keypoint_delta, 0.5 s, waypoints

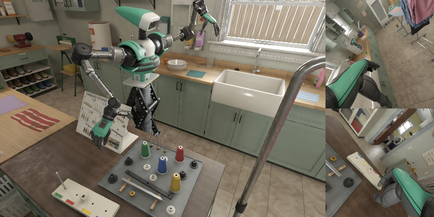R -299 633 649, -21 98 -4, -33 -11 -94, 10, tips 15 29 124, 15 64 126, 6 44 74, -10 40 66, -21 39 60. L 340 226 1382, 0 100 1, -91 0 42, 96, tips 15 12 123, 21 -106 124, 4 -106 125, -13 -107 122, -28 -104 102. Base. Camera 826, 0 53 85, 100 -1 0

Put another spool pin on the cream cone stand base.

R663514623455490494482492482t500500500i500500500m500500501r500500500l500500500 L500500500 B500500500
